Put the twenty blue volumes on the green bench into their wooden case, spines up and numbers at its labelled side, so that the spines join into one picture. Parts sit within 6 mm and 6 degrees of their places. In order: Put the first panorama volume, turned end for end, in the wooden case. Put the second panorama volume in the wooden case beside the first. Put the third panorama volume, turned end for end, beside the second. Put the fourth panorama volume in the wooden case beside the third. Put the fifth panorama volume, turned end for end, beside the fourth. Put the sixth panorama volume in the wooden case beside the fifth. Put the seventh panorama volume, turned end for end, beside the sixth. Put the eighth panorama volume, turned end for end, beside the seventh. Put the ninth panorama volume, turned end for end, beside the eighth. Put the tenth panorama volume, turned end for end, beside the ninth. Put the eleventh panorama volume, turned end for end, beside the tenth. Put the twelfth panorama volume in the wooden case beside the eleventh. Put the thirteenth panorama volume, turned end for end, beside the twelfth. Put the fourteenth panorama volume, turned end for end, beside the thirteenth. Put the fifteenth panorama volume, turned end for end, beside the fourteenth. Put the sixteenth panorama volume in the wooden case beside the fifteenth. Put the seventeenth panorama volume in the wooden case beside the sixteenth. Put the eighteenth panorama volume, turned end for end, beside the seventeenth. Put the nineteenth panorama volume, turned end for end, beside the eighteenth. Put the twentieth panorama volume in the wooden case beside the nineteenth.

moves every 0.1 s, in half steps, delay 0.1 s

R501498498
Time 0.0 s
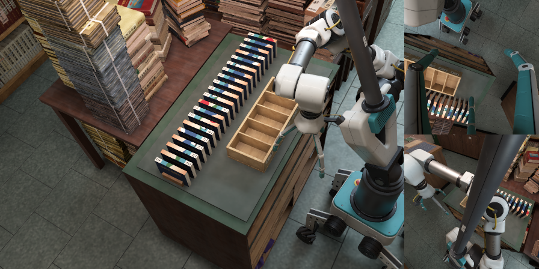C555 R543776417500600500436500423175t500404700i583548700m417548700e567727500

R504494498
R505486496502500501500e503490500
R506474495e507478498
R508460493e508468496
R506450495e508464496
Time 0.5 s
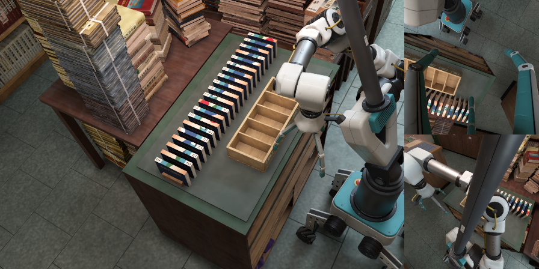C555 R543773417500600501436500423175t500404700i583548700m417548700e568724498

R504438498502500501500e508462493
R501434498e508460493
R504440498e508458493
R501444498e507460498
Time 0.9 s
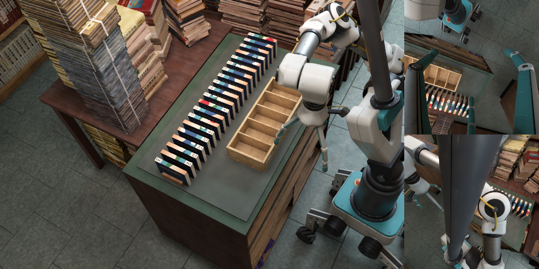C555 R544763416499600501436500423175t500404700i583548700m417548700e570716496

R500446500e507460498
R500444500e507460498
R503446500e507458498
R503442500e508458496
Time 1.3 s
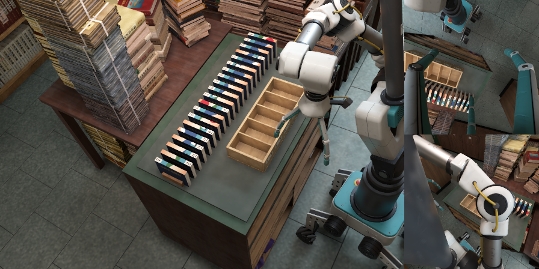C555 R544753416499600501436500423175t500404700i583548700m417548700e572709495

R500442500e508458496
R500442500e508458496
R500446500500500500500e507458498
R500446500e507458498
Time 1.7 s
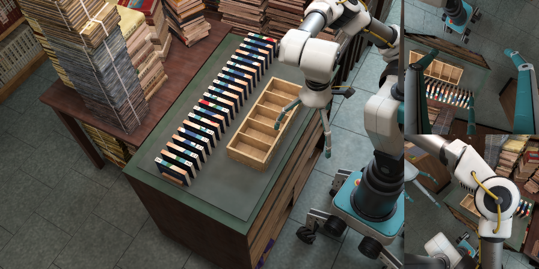C555 R544743417499600501436500423175t500404700i583548700m417548700e573701494

R500444500e507458498
R499444502e507458498
R499446502498500499500e507458498
R499452502e506462499
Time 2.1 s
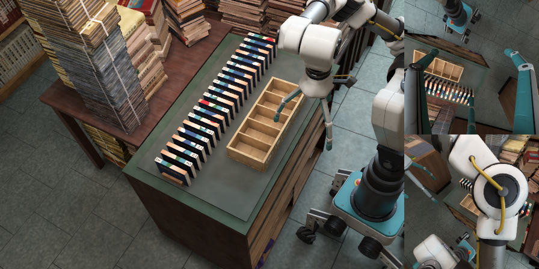C555 R543733417499600501436500423175t500404700i583548700m417548700e575693493

R499460502e502466501
R499472502e500472503
hold
hold
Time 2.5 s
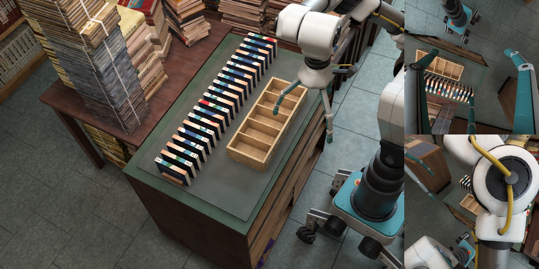C555 R543727417500600500436500423175t500404700i583548700m417548700e575688493

hold
hold
hold
hold
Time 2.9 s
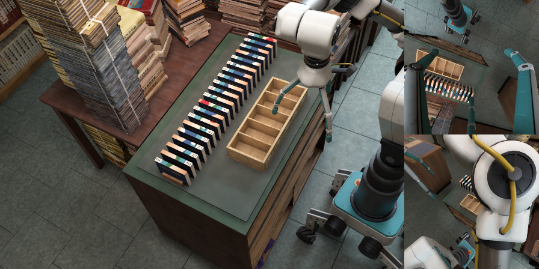C555 R543727417500600500436500423175t500404700i583548700m417548700e575688493

hold
B501506502
B503518507
B506533512
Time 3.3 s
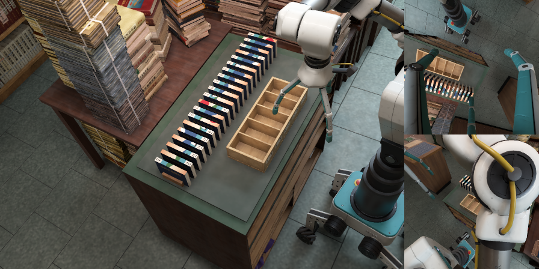C555 R543727417500600500437500423175t500404700i583548700m417548700e573688491

B508545517
B510555520
B510560523
B510562523
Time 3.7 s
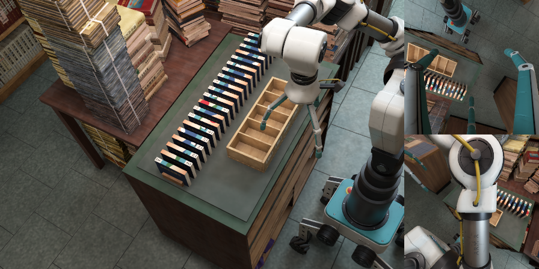C555 R528727399500600500441500419175t500404700i583548700m417548700e553688470

B510559523
B510554521
B508545518
B506534514
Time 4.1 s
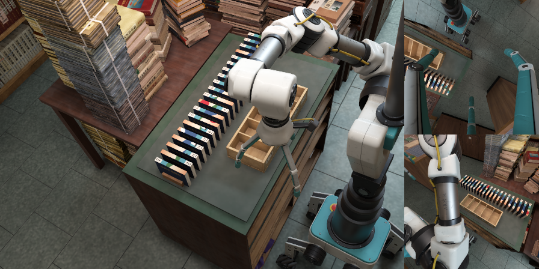C555 R511727374500600501446501416175t500404700i583548700m417548700e533688453

B504521509
hold
hold
hold
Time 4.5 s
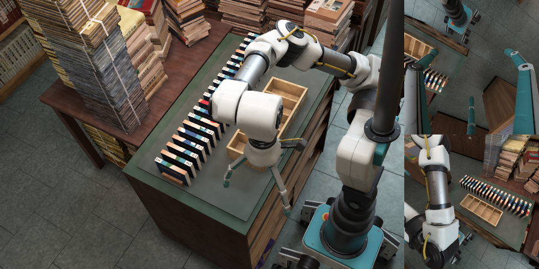C555 R507727366500600501448501415175t500404700i583548700m417548700e529687449

hold
hold
hold
hold
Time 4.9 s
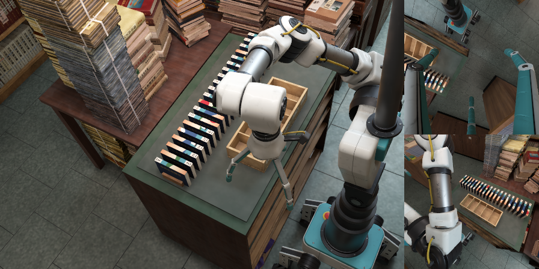C555 R508727369500600500448500415175t500404700i583548700m417548700e529688448

hold
hold
hold
R503498500 B500500500
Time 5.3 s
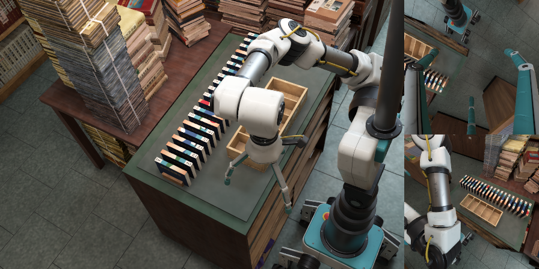C555 R507727368500600500448500415175t500404700i583548700m417548700e529688447

Rt500494497i505503497m495503497
Rt500485492i513508492m487508492
Rt500477487i520511486m480511486
Rt500479487i519511486m481511486
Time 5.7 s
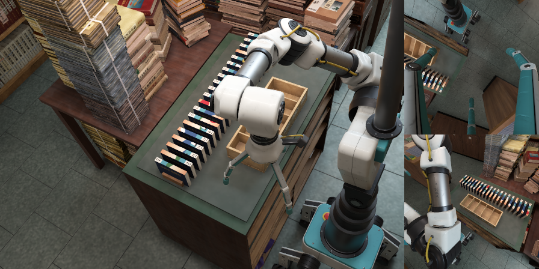C555 R507727368500600500448500415175t500393694i592553694m408553694e529688447

Ri512507490m488507490
hold
hold
hold
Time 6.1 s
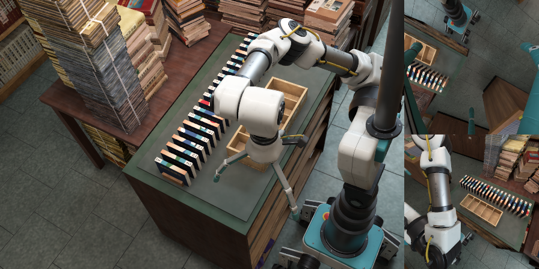C555 R507727368500600500448500415175t500376683i607562682m393562682e529688447

R497504508500510500500t500504501i497498501m503498501e504492511
R489510517502522501500t500510505i492495506m508495506e515480524
R477522537500544503500t500513507i489494508m511494508e525466547
R466532557501566506500t500505502i492496504m508496504e523472563
R457542573501588506500t500503502i497499502m503498502e517482573
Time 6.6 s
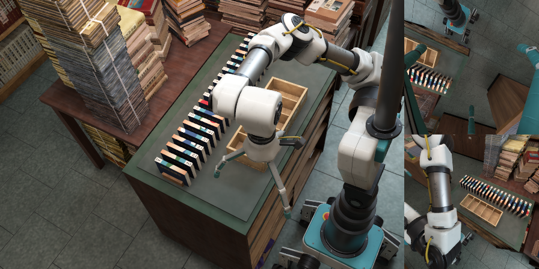C555 R505730372499600501434500425175t500387689i598557689m402557689e533683454

R454550583501604506500t500505502i494496503m506496503e511492571
R454554583504612505500t500517507i480488509m520489509e510496566
R458556581505614504500t500501501i501500500m499501500e512496554
R462556574505612504500t500501501i499499501m501499501e511494541
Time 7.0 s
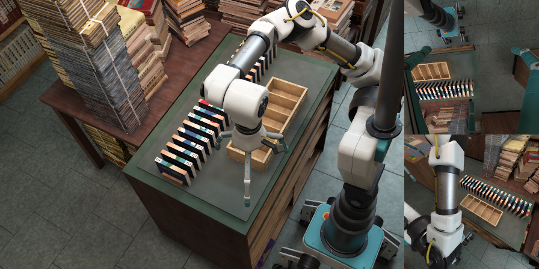C555 R496739386497600504402498478175t500398693i584549695m416549695e535682465

R465556566505612504500t500501504i503502502m497502502e511494531
R468556559508614503500t500499501i502501500m498501500e507496520
R469556554509614502500t500494497i506504497m494503497e502500511
R466556545507614500500m494503496
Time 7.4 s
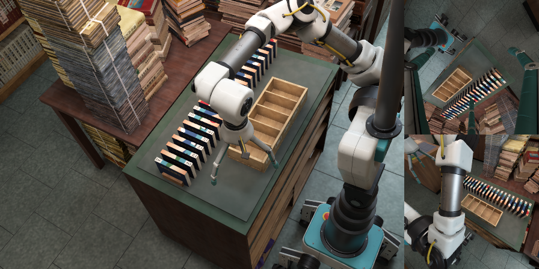C555 R490749399500600508411496546175t500395694i591552694m409552694e536681469

R464558541506614499500
R460558533507614498500
R455558529505614496500
R452556524505612496500
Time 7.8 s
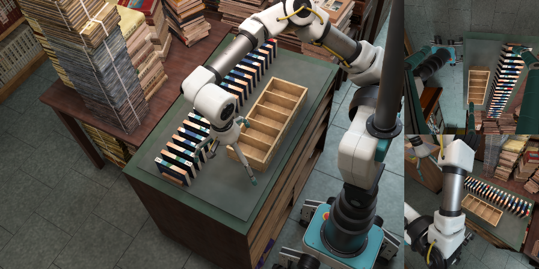C555 R484760407508599510462494592175t500390691i595555691m405555691e534684469

R447556520504612495500
R441556518504614495500e472536491
R435558516502614494500e470540490
R427556517501614496500
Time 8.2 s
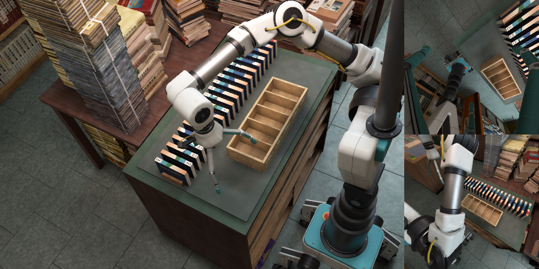C555 R475770410517599503531492595175t500390691i595555691m405555691e529690467

R423556519501612496500e462564511
R416556521500612497500e460574523
R412558523498614496500e458586529
R407558527495614496500e461586525
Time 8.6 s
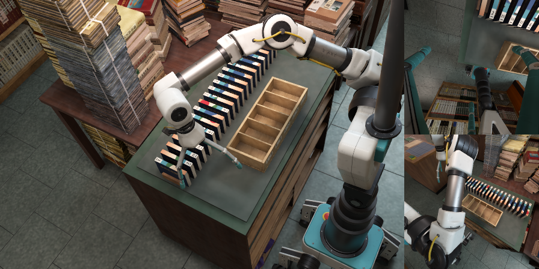C555 R460780413518598491584490553175t500390691i595555691m405555691e522702470

R404556530495614496500e465588523
R399556537494614498500e473580525
R399556541496614499500e477572517
R398556548494614501500e483570519
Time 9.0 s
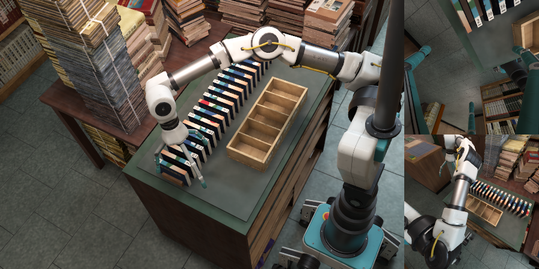C555 R442791419509597477598487486175t500390691i595555691m405555691e517716474

R400558552494610501500
R407556553495602504500
R422558546496588502500e489558502
R443558535498566503500e490552503
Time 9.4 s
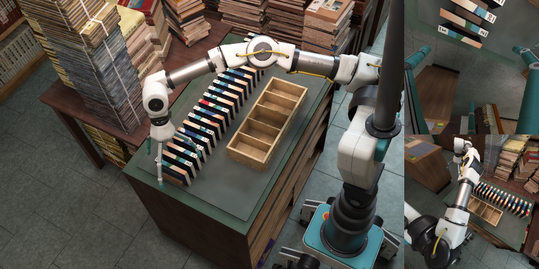C555 R423801428492596473569486429175t500390691i595555691m405555691e514726476

R465558523499542502500e493548500
R482552511500522503500e494540501
R496544502e494534501
R501532498e496524499
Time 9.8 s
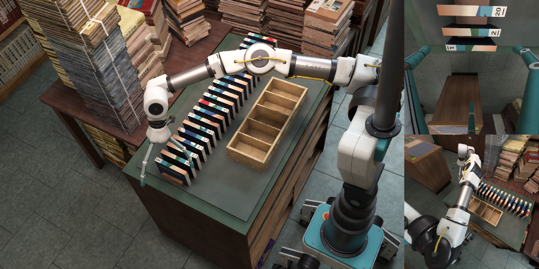C555 R416812432485596475549485414175t500390691i595555691m405555691e513733477

R502522497
hold
hold
hold
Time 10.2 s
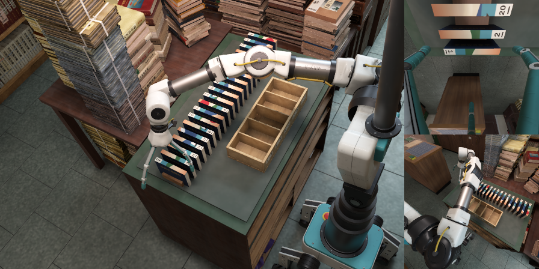C555 R416816432485596475549486414175t500390691i595555691m405555691e513734477

hold
hold
hold
R502496497
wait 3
R502510497t500503502i497498502m503499502
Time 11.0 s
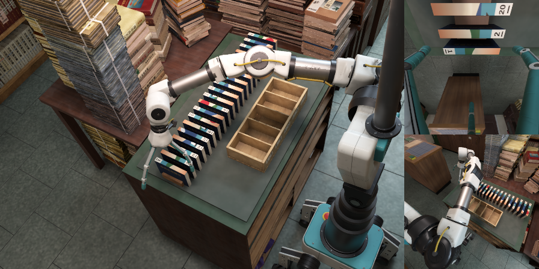C555 R416815432485596475549486414175t500390691i595555691m405555691e513734477

R502524497t500509506i492495506m508496506
R504536495t500512508i489494508m511494508
R501536496t500512506i490494506m511494506e495542496
R502524497t500513503i489494503m512493503e495534496
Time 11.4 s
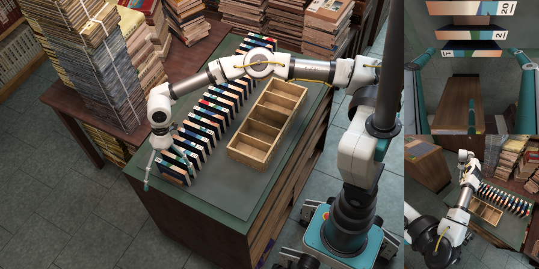C555 R416821432485596475549486414175t500402699i585549699m415549699e513737477

Rt500512501i489494501m511494501
R501500498500500500500t500512500i490494500m510494500
Rt500501501i499499501m500499501
Rt500503502i493494503m503498502
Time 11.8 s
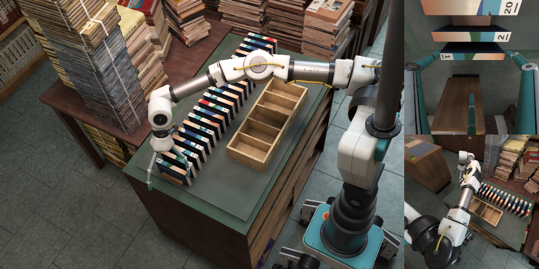C555 R416822432485596475549485414161t500413699i577546699m427542700e513740477

Rt500506503i488490505m507496503
R503488500i489491504
R501474498t500508502i490491503m506497501
R501444498t500509501i491491502
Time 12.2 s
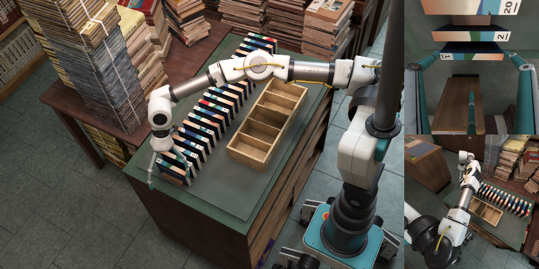C555 R416821432485596475549485414155t500412700i575546701m434538703e513739477

R504414498m502499500
R512386497500492500500t500507501i491490502
R524372498500482500500
R547380501500460500500
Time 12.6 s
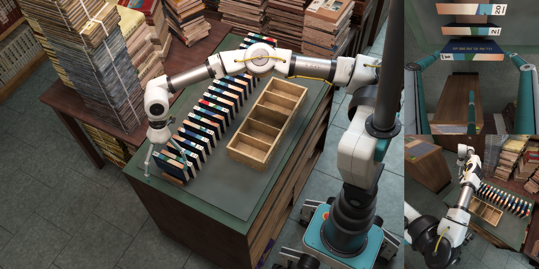C555 R418804432486596474553485416153t500413700i575546700m436537703e514729478

R570398503500438500500i492489503
R597432508501414498500
R615460514501398498500
R624482522500388497500
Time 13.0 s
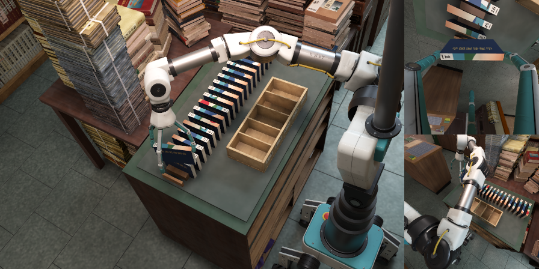C555 R433790433498596471585486449154t500413700i575546700m436537703e519721487

R626492526500384497500e525490549
R625496530500384497500e523488543
R623498533501384498500e525482539
R618496540501386498500e525478539
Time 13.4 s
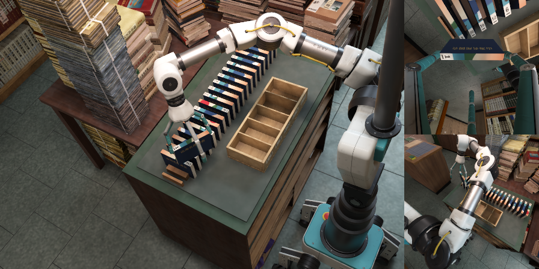C555 R457789439518596477598486516154t500413700i575546700m436537703e524718496

R614498542500386497500t500508502i492488503e526480535
R607496544500386497500e529478535
R605498544500384497500
R598498547501384498500
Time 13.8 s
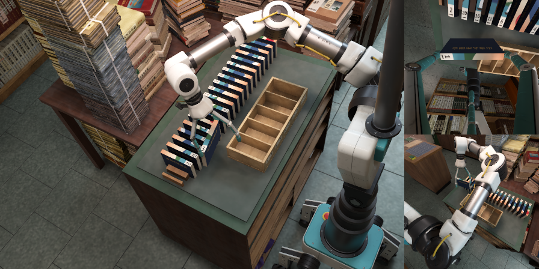C555 R478789448529595494563485576154t500413700i576545700m436537703e530713503

R592496547501384498500
R588496547501386498500
R582496545501388498500e541480541
R571498539501396498500
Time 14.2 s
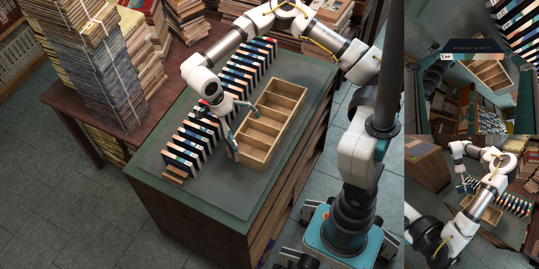C555 R493789458526595515499485599154t500413700i576545700m436537703e537711510

R559500532501408498500
R544506521501432498500
R528510513501456498500
R514512505500478500500
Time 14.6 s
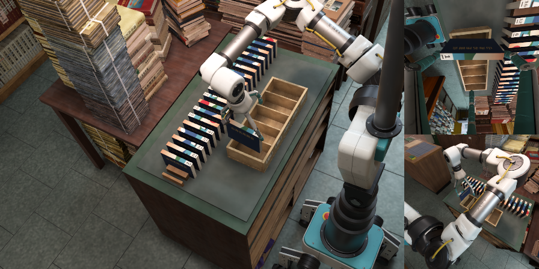C555 R501790464517595526454484588154t500413700i576545700m436537703e542709515

R504510498
hold
hold
hold
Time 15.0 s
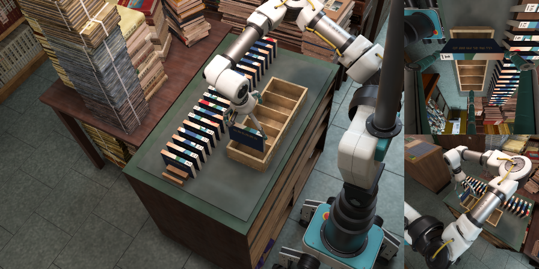C555 R502792464516595526451484586154t500413700i576545700m436537703e542710516

R502498497
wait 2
R500502497501500498500
R498508496
R499522494503500500500
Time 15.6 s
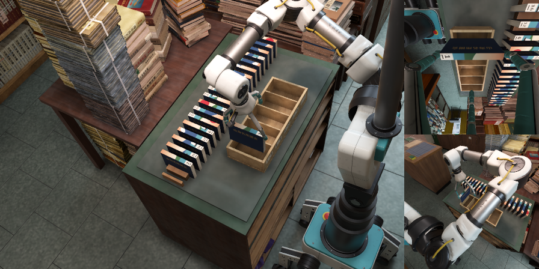C555 R502792464516595527451484586154t500413700i576545700m436537703e541710516

R499532494
R499542494
R498548493e488522499
R498554493
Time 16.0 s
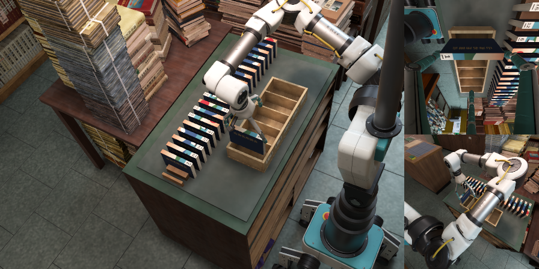C555 R501799464516595528451483586154t500413700i576545700m436537703e539714515

R499556494499500502500
R500560493496500502500
R499562494495500504500
R499560494
